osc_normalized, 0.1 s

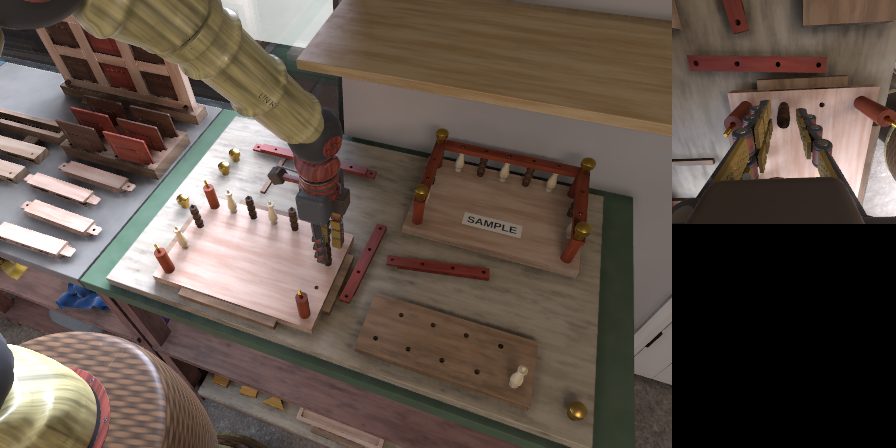R 431 -328 902, 0 0 -100, -97 26 0, 32. Camera -93 -439 1623, 62 11 -77, 11 -99 -5

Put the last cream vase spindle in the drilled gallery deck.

[0.000, 0.005, 0.012, 0.000, 0.000, 0.000, 0.51]
